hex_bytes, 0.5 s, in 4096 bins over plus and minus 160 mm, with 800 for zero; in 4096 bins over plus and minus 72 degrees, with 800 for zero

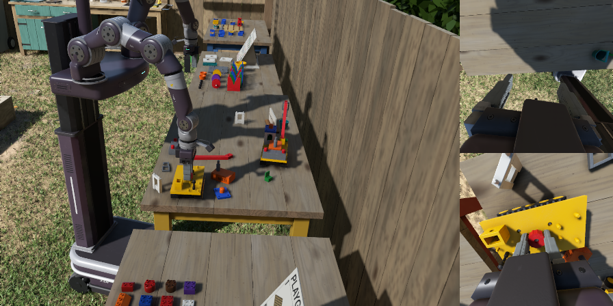R -130 809 1365, 0 100 0, 8 0 100, 32. L -184 607 2146, 0 100 0, -26 0 -96, 94. Base. Camera 1677, 2 46 89, 100 -4 0

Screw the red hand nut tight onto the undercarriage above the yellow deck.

8018037E080280183282F805803800800800800000800800800
